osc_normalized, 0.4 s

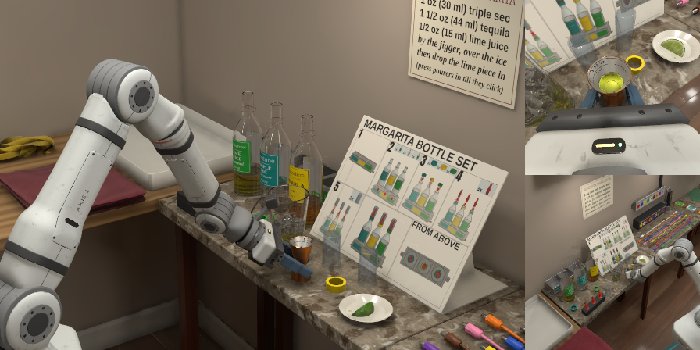R 646 174 28, 78 -23 -58, -29 -96 0, 44. Base. Camera 23 -1228 865, 33 86 -38, 93 -36 0

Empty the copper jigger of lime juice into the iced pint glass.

[0.001, 0.000, -0.001, 0.000, 0.000, 0.000, 0.32, 0.000, 0.000, 0.000]
